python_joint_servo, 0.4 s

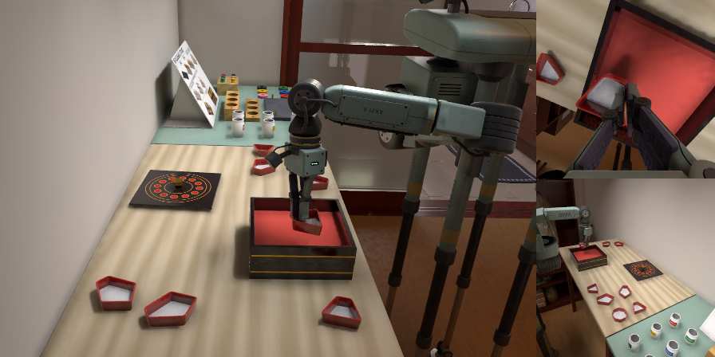R joints -103 108 77 116 73 96 -37, 532 299 127, -2 10 -99, 38 -92 -10, 2. Torso joints 578. Base. Camera 677 1177 621, -7 -90 -43, -100 6 4
arm.servo_j([-1.796, 1.891, 1.343, 2.019, 1.276, 1.679, -0.654])
arm.gripper.move(0.002)
torso.move(0.578)
base.move(0.000, 0.000, 0.000)

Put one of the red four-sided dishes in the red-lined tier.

arm.servo_j([-1.940, 1.880, 1.252, 2.271, 1.199, 1.666, -0.759])
arm.gripper.move(0.000)
